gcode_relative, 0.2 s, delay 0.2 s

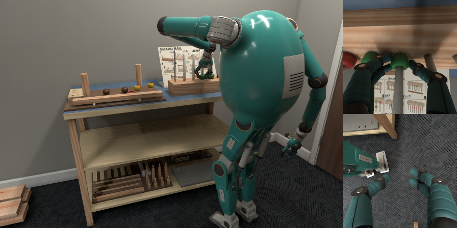R -99 -324 413, 30 13 -94, -24 -95 -21, 39, tips 0 -29 145, 12 28 147, -12 28 147. L 393 -35 901, 47 -24 -85, 44 90 -1, 31, tips 0 25 145, 12 -24 147, -12 -22 147. Base. Camera -697 1055 1237, 74 -56 -37, -61 -79 -1

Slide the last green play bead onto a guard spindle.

T1 G91 G1 X0.0 Y0.0 Z0.0 A0.0 B0.0 C0.0 S39.7
T2 G91 G1 X-0.3 Y-1.1 Z-0.9 A-0.4 B0.7 C0.0 S17.0
T2 M100 (thumb) 0.0 5.0 1.8
T2 M100 (index) 0.0 -4.4 1.4
T2 M100 (middle) 0.0 -4.4 1.4
